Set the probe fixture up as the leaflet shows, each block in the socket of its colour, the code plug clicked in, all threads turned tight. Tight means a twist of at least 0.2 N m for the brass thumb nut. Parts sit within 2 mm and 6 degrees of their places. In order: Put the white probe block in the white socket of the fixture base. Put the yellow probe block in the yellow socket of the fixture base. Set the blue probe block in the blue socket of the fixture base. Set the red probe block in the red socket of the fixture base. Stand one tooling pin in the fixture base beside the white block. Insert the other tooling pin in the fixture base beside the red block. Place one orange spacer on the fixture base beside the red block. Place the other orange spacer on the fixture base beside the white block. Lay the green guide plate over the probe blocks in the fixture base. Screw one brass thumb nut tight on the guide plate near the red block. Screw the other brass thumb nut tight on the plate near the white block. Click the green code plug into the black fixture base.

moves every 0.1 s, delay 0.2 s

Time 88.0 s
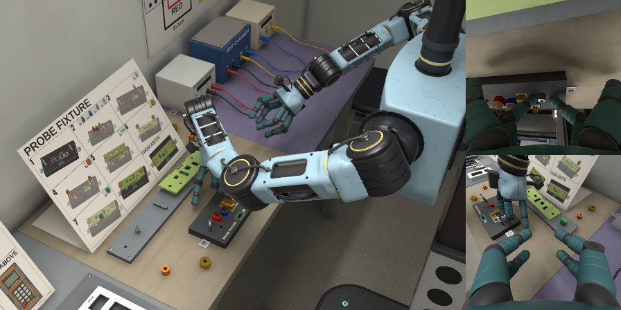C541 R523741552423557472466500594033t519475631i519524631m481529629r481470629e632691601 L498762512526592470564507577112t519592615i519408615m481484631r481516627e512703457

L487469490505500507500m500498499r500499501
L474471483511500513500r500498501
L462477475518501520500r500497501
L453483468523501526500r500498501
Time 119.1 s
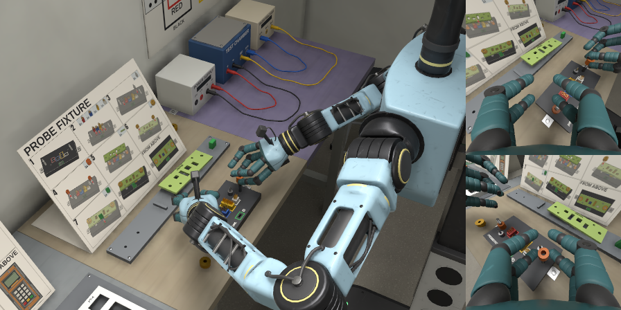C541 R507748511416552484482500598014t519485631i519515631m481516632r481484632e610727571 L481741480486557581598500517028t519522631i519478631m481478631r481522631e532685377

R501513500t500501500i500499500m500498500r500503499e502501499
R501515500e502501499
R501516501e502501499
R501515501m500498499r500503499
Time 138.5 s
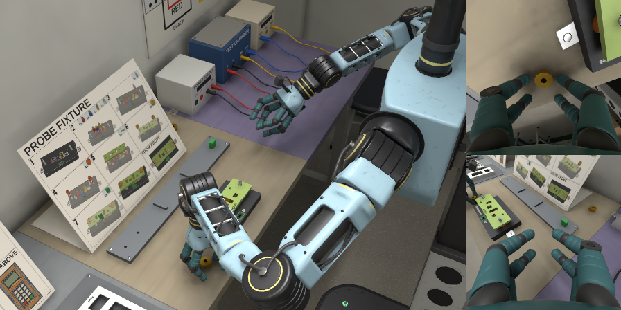C541 R523740551423557472466500594025t519480631i519520631m481521631r481479631e633695600 L489764452507599488586500552038t519527631i519473631m481474631r481526631e521698392

Lt500498498i500506498m500505498r500495498
Lt500494497i500513495m500509496r500490496
Lt500490496i500516494m500514494r500485494
L501496500m500511496
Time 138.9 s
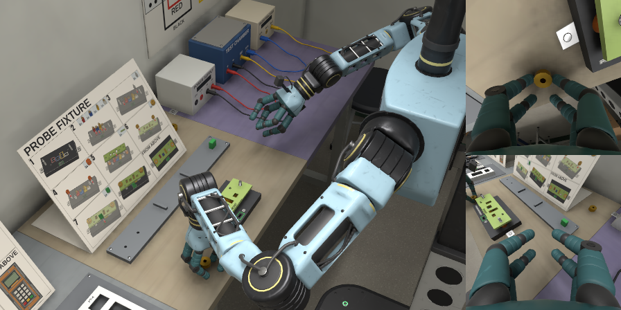C541 R523740551423557472466500594025t519480631i519520631m481521631r481479631e633695600 L489764452507599488586500552023t519519631i519480631m481484630r481516630e521698392

L501489500500499500500t500488496i500516495m500508497r500492497
L501480501500495500500t500489497
L502472504500489500500t500493498i500511497m500499501r500501501
L503466509500483500500t500496500i500508498m500495503r500505503
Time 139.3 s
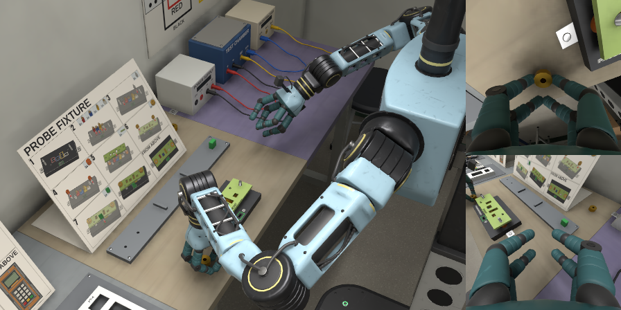C541 R523740551423557472466500594025t519480631i519520631m481521631r481479631e633695600 L489762452507599488585500552022t519518630i519481631m481493626r481506626e521698392

L505464515500478500500t500496499i500509497m500496502r500504502
L506465524500474500500t500494499i500511497m500499501r500502501
L506470532500471500500t500492498i500512496m500502499r500498499e487510523
L507477538500471499500t500491497i500514495m500504498r500496498e484509528
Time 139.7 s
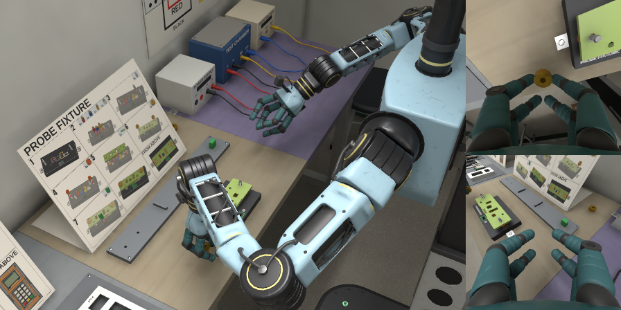C541 R523740551423557472466500594025t519480631i519520631m481521631r481479631e633695600 L491750457509599490571501570023t519519631i519480631m481490629r481510629e519697393

L507484542500472500500t500490496i500515494m500505497r500495497e483508531
L507492540500476500500t500489496i500517494m500506497r500494497e483505530
L506500536500480500500r500496498e487505527
L504507527500485500500m500504499e492506521
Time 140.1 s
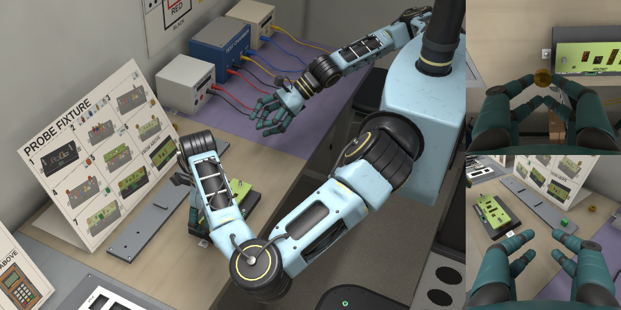C541 R523741551423557472466500594025t519480631i519520631m481521631r481479631e633695600 L493744469512599493546501589021t519518631i519481631m481493627r481507627e514700403

L503513516t500490497
L502513507
hold
Lt500493498i500512496m500499500r500501501
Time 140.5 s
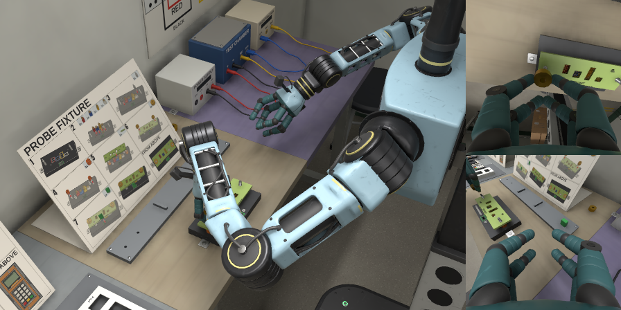C541 R523740551423557472466500594025t519480631i519520631m481521631r481479631e633695600 L494747476513599494534501594021t519518631i519481631m481493627r481506627e512701408

Lt500496499i500508498m500495502r500505502
hold
hold
L502501500
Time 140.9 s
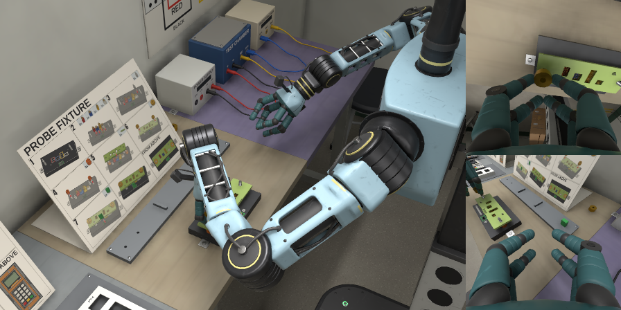C541 R523740551423557472466500594025t519480631i519520631m481521631r481479631e633695600 L494748477513599495534501594022t519519631i519480631m481491628r481509628e512702408

L502503500
L502504500
L502504500
L502505500
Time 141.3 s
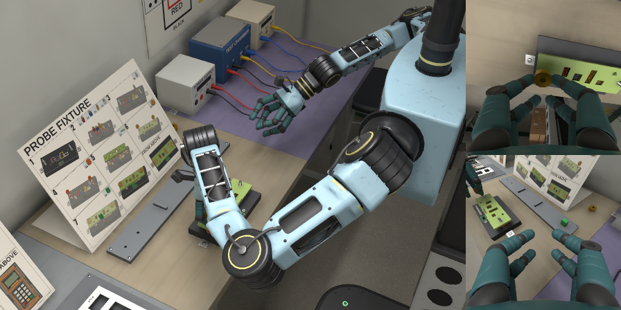C541 R523740551423557472466500594025t519480631i519520631m481521631r481479631e633695600 L494749477513599495534501594023t519519631i519480631m481489629r481511629e513702408

L501505500
L501506500
L501505499
L501504499
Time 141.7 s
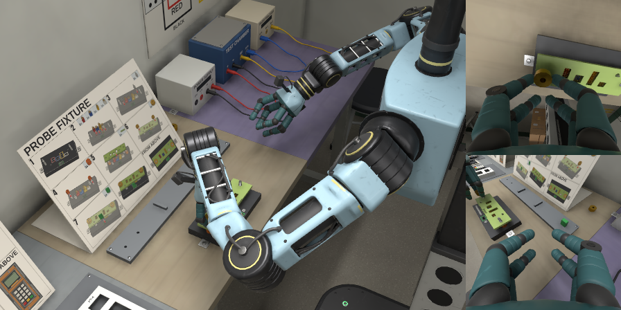C541 R523740551423557472466500594025t519480631i519520631m481521631r481479631e633695600 L494751477513599495534501594023t519519631i519480631m481489629r481511629e513703408

hold
hold
hold
L499500497499523500500
L497500494499546500500
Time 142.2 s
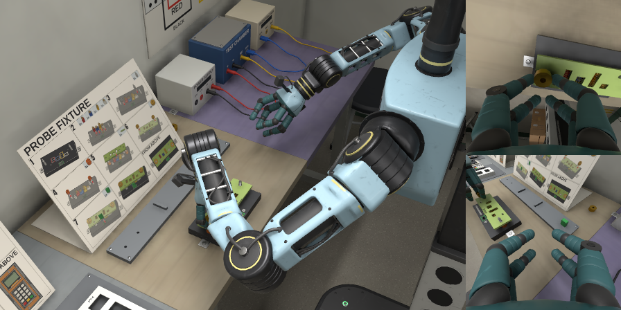C541 R523740551423557472466500594025t519480631i519520631m481521631r481479631e633695600 L494752477513599495534501594023t519519631i519480631m481489629r481511629e513703408

L495500493500564500500
L494500493500571500500t500494498i500510496m500501499r500498499
L492500494500573500500i500512496m500503499r500497499
L491500496500574500500t500493497i500514495m500505498r500495498
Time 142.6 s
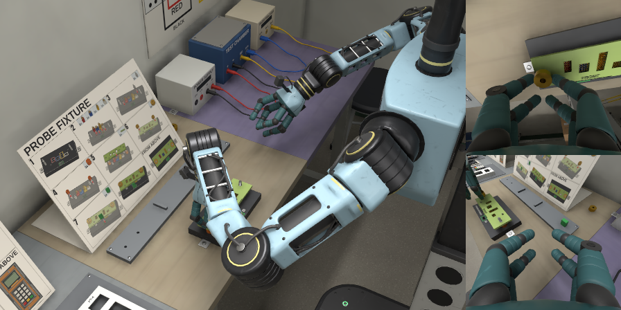C541 R523740551423557472466500594025t519480631i519520631m481521631r481479631e633695600 L493752475509599489574501567023t519519631i519480631m481489629r481511629e512702408

L490499498500574500500t500492497i500516494m500505497r500495498e495487496
L491499501500574500500t500490497i500517494m500506498r500494498e495486495
L491499503500574500500i500518493m500505498
L492499505500575500500
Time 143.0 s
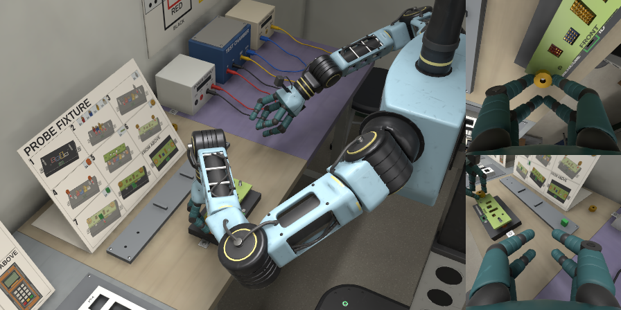C541 R523740551423557472466500594025t519480631i519520631m481521631r481479631e633695600 L490752474498599486600501492022t519518630i519480631m481493627r481507627e511698407

L493499507500575500500
L495499508500575500500
L497499509500575501500
L499499510500574500500
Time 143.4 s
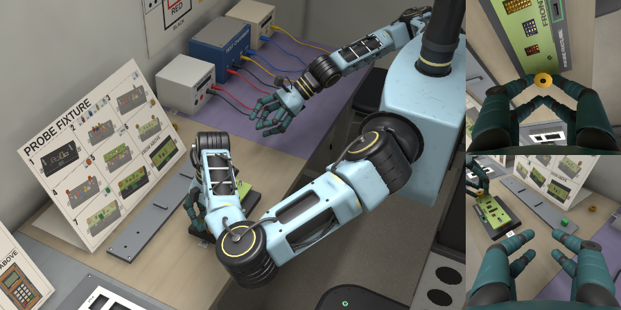C541 R523740551423557472466500594025t519480631i519520631m481521631r481479631e633695600 L486752475488599492561501421022t518518631i519481631m481494627r481506627e510694405

L502499510500574500500
L504499510500574500500
L506499509500575500500
L508499508500575500500e499491496
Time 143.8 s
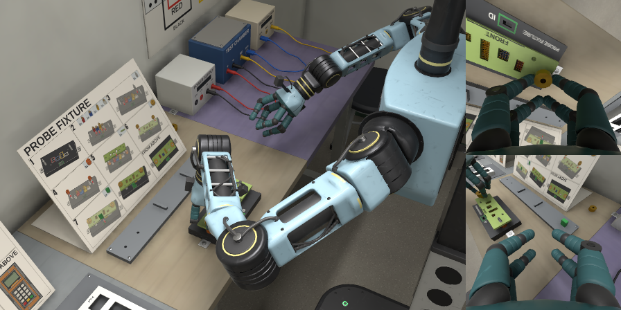C541 R523741551423557472466500594025t519480631i519520631m481521631r481479631e633695600 L485752479487599505472501404022t518518631i519481631m481494627r481506627e510691402

L509499507501575500500e498491498
L510499505501574500500
L511499503500574500500
L512500501500574500500
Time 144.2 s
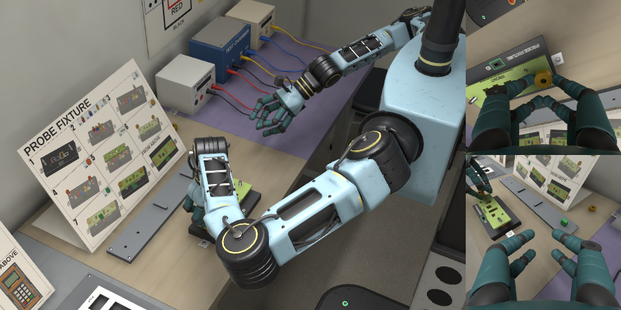C541 R523741551423557472466500594025t519480631i519520631m481521631r481479631e633695600 L487752482493599512415501448022t518519631i519481631m481494627r481506627e510689401

L512499498500574500500
L511499496500575499500
L510499494500575499500
L509499493500571499500
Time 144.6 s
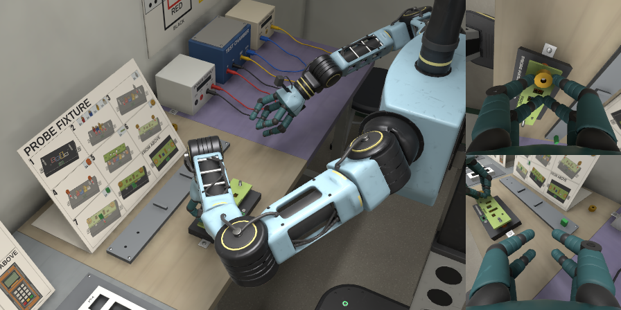C541 R523740551423557472466500594025t519480631i519520631m481521631r481479631e633695600 L491752483504599513404501527022t518519631i519481631m481494627r481506627e509688402

L506499494500551500500
L504499496500529500500
hold
hold
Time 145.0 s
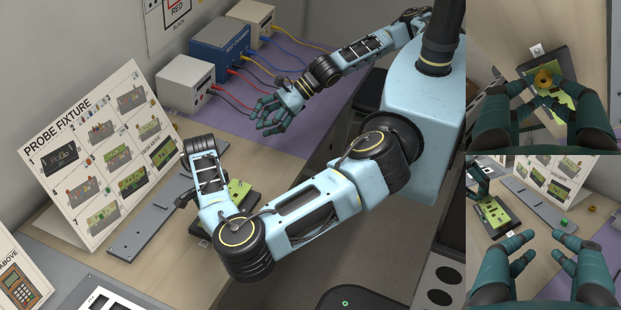C541 R523740551423557472466500594025t519480631i519520631m481521631r481479631e633695600 L494752481512599507445501583022t519519631i519481631m481494627r481506627e508688404

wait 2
Li500515495m500502499r500498499
Lt500495499i500508498m500501500r500499500
Lt500501500i500501500m500501500r500499500
L501498499t500502500i500498500m500498500r500502500
L500497499t500504500i500496500m500496500r500504500
L499497501500487500500t500505499i500494499m500490501r500511501
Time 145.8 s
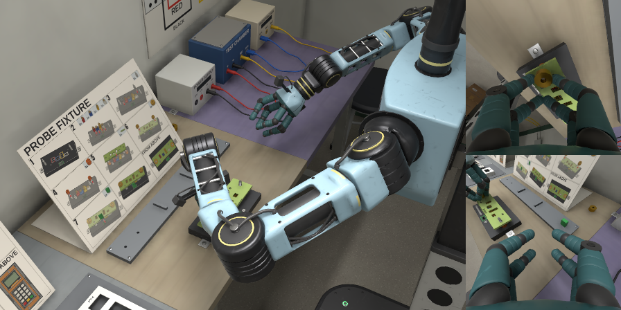C541 R523740551423557472466500594025t519480631i519520631m481521631r481479631e633695600 L494752481513599506450501587023t519519631i519480631m481493628r481507628e508688404

L497498503500466500500t500505500i500495500m500488503r500513503e501498497
L495499505500445500500t500501500i500499500m500488503r500512503
L494499505500434500500r500508502
L492499503500429500500i500501500m500495501r500505501
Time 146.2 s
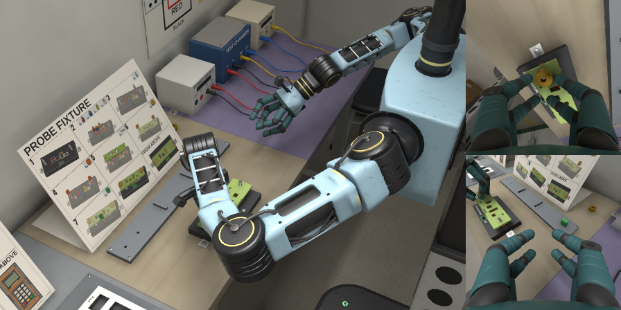C541 R523740551423557472466500594025t519480631i519520631m481521631r481479631e633695600 L493752481511599508433501575034t519525631i519475631m481484629r481517629e508688403

L491499501500427500500m500497501
L491500500500426500500
L491499498500426501500
L492499496500426501500m500499500e501502499
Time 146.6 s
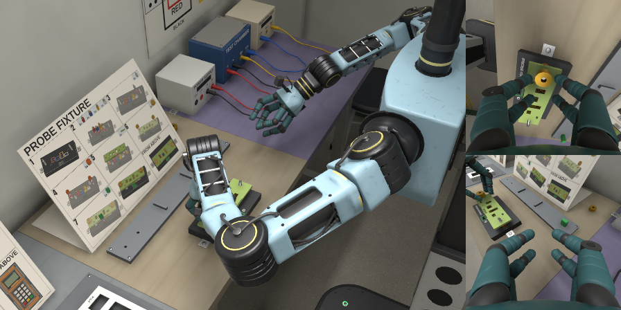C541 R523740551423557472466500594025t519480631i519520631m481521631r481479631e633695600 L490752482502599514400501505032t519524631i519476631m481477631r481523631e509688401

L493499494500426501500e500503502
L494499493501426500500e499503503
L495499492501426500500
L497500491500426500500
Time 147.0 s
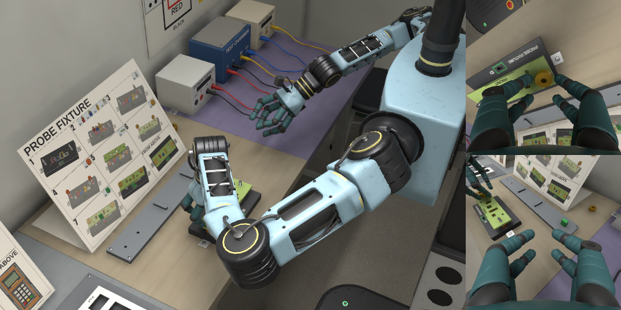C541 R523740551423557472466500594025t519480631i519520631m481521631r481479631e633695600 L487752481491599510429500430032t519524631i519476631m481476631r481523631e510689401

L499500490500426500500
L501500489500426500500
L503499490500426501500
L506499490499426500500
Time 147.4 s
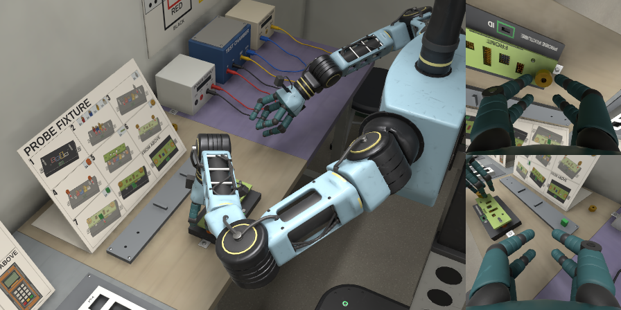C541 R523740551423557472466500594025t519480631i519520631m481521631r481479631e633695600 L486752478487599502493501400032t519524631i519476631m481476631r481523631e509691403

L507499492499426500500e499508509
L509499493500427500500
L510500495500427500500
L511500497500426500500
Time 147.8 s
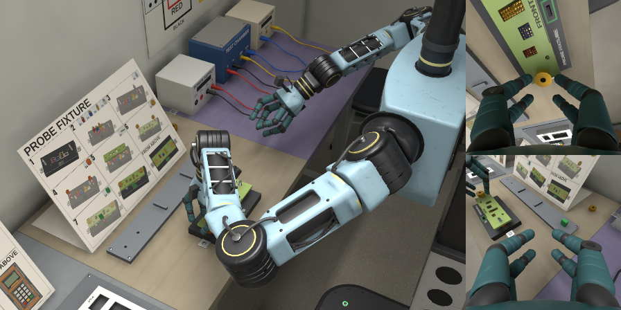C541 R523740551423557472466500594025t519480631i519520631m481521631r481479631e633695600 L487751475491599490576500435032t519524631i519476631m481476631r481523631e509695406

L511500498499426500500
L511499501500426500500
L510499503500427500500e503508502
L509499505500427500500
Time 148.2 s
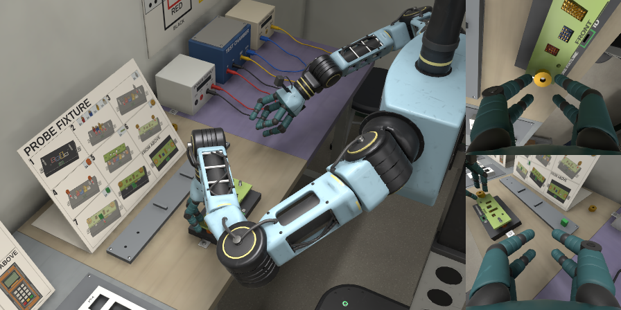C541 R523740551423557472466500594025t519480631i519520631m481521631r481479631e633695600 L490751474500599487600500502032t519524631i519476631m481476631r481523631e510697407

L508499506500426500500
L507500507500426500500
L505500508500426500500
L504500508500439499500
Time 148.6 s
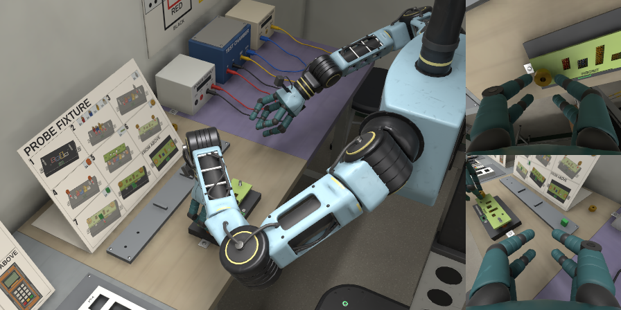C541 R523740551423557472466500594025t519480631i519520631m481521631r481479631e633695600 L493751476511599492559500581032t519524631i519476631m481476631r481523631e512701407

L502499505500461499500
L501499502500481500500
hold
hold
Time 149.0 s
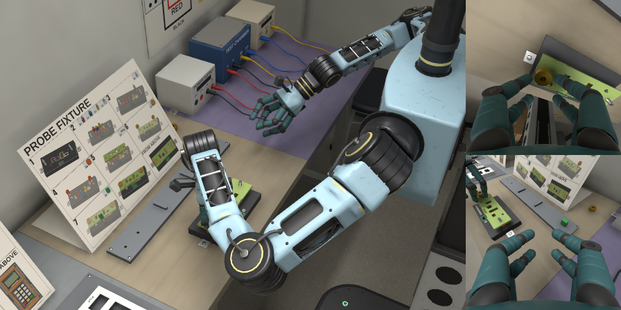C541 R523740551423557472466500594025t519480631i519520631m481521631r481479631e633695600 L494751478514599500501500600032t519524631i519476631m481476631r481523631e514703407

hold
hold
L501500500t500495500i500505500m500505500r500496500
L501501500i500509500
L501502500t500495500i500504500m500505500
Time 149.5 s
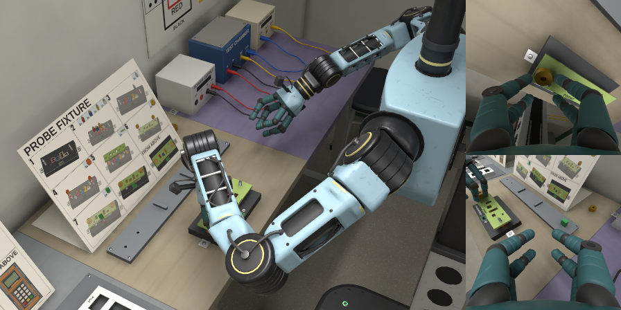C541 R523740551423557472466500594025t519480631i519520631m481521631r481479631e633695600 L494751478514599500497500600032t519524631i519476631m481476631r481523631e514703407

L501502499t500495500i500504500m500505500r500496500
Lt500500499i500499500m500505500r500496500
L501501499500504500500t500501500
L500501496500523500500t500498500i500502500m500501500r500501500
